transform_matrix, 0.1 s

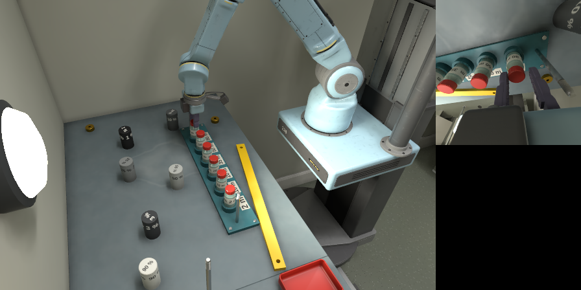R 474 -126 91, 1 -1 -100, 0 -100 1, 32. Camera 710 698 736, -27 -71 -65, -94 35 0
matrix: 1.000 -0.001 0.013 0.474 -0.001 -1.000 -0.012 -0.126 0.013 0.012 -1.000 0.091; gripper: 0.032

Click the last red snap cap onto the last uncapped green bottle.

matrix: 1.000 -0.001 0.015 0.474 -0.001 -1.000 -0.012 -0.126 0.015 0.012 -1.000 0.091; gripper: 0.044
